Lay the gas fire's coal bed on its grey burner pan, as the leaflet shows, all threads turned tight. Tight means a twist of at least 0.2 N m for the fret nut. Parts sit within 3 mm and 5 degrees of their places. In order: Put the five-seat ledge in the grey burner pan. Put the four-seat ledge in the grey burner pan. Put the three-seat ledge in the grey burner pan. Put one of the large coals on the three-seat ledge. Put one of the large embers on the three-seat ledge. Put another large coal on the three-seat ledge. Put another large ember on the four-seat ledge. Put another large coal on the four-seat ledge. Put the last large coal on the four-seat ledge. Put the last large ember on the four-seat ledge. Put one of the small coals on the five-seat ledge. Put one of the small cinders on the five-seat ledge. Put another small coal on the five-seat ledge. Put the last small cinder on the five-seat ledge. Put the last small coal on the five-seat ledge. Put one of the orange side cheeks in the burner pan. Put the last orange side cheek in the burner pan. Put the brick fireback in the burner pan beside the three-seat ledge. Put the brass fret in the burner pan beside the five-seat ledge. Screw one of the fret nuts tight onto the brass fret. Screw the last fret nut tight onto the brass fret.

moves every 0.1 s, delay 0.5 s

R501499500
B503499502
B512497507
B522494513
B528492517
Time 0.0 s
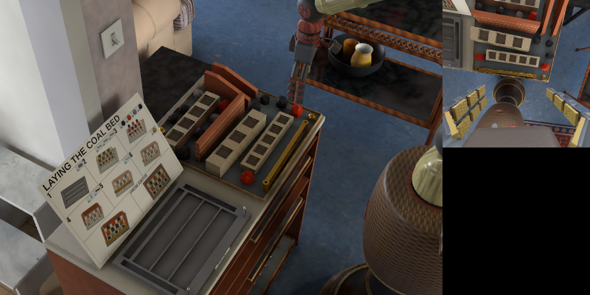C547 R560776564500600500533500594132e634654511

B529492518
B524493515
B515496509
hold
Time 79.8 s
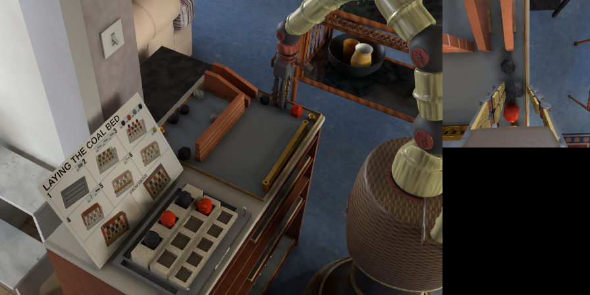C547 R554834615500600499549501587054e598684561

R501498499500500500460
hold
hold
R500498499500500500460
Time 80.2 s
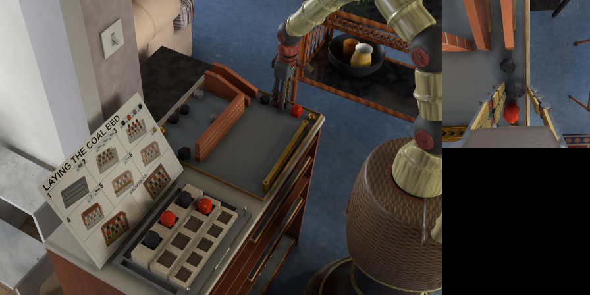C547 R554834614500600500549500587054e598685561

R500498499500500500460
R500498499500500500490
R500497497500500501490
R495489489500500501490
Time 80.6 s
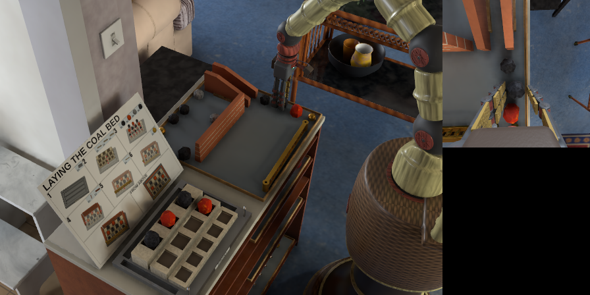C547 R554834614500600500549500587047e598685561

R489480478
R482477464
R477481454
R474485450
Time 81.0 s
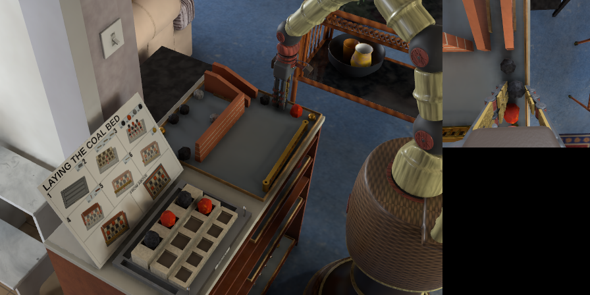C547 R554834614500600499549501587041e598685561

R473488450
R473489449
R473489449
R474488448
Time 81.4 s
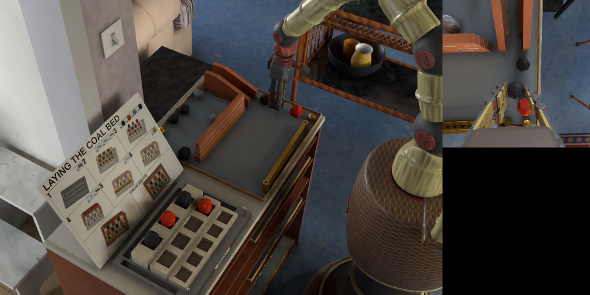C547 R549827604499600500549501587040e598680555

R473488449500501500500
R473488449
R473489449499500500500
R473489449
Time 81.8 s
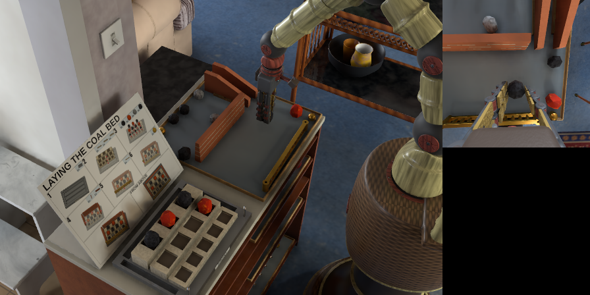C547 R538823583499600500549500587040e594675543

R473489450
R473488450
R474489450
R473489450
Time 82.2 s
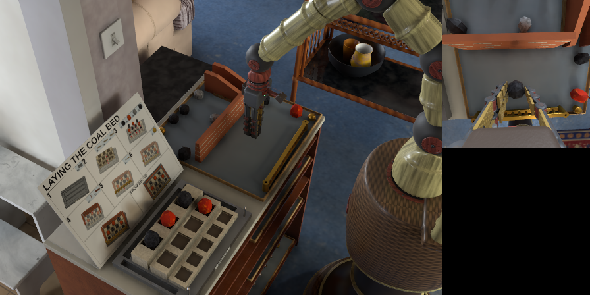C547 R527819562500600501550499587040e591672531

R473489450
R473488450
R473488450
R473488450
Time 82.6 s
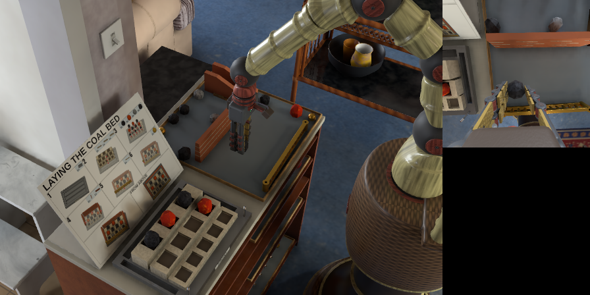C547 R516815541500600501550500587040e588671521

R473489451
R474489451
R473490451
R473494450
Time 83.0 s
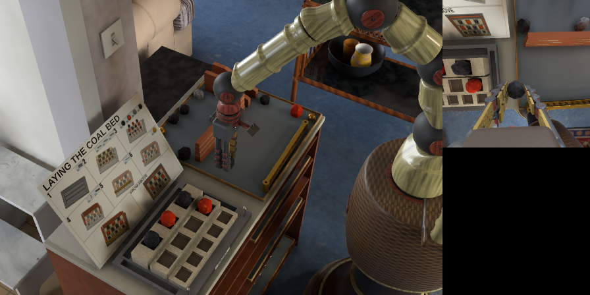C547 R505811520500600500550500587040e584672512

R474502452
R479518460
R485533471
R493538485
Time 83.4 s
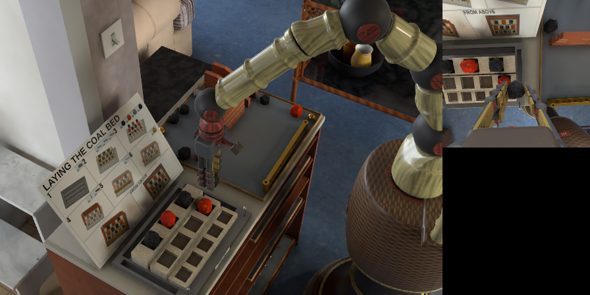C547 R494806499500600500550500587040e579674503

R498533496
R502519502
hold
hold
